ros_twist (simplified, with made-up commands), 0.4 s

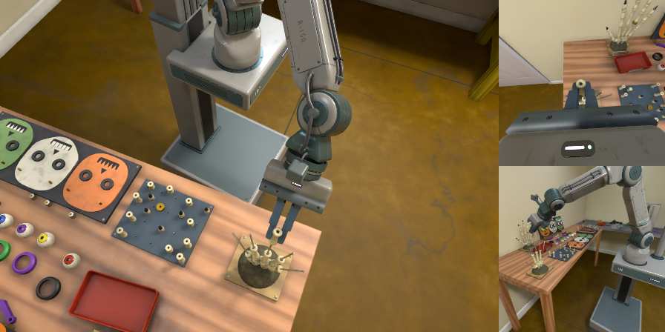R 444 -533 281, 6 -71 -71, -99 -11 3, 11. Base. Camera 474 -728 871, -20 43 -88, 88 48 3

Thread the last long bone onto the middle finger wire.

twist: {linear: {x: -0.006, y: -0.002, z: -0.151}, angular: {x: 0.00, y: 0.00, z: 0.00}}
gripper: {position: 0.000}
cmd_vel: {linear: {x: 0.000, y: 0.000}, angular: {z: 0.000}}
